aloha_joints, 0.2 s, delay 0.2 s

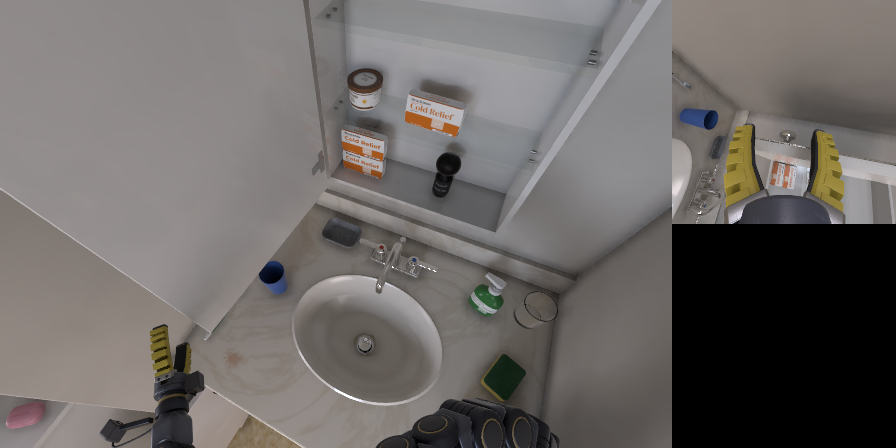R joints 0 18 -25 11 -56 25 13, 599 118 57, 72 -68 -15, 11 -10 99, 57. Camera 255 94 616, 30 -46 -84, -89 -45 -7
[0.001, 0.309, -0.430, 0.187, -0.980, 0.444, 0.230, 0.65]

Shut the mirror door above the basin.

[0.074, 0.314, -0.405, 0.191, -1.051, 0.405, 0.237, 0.63]
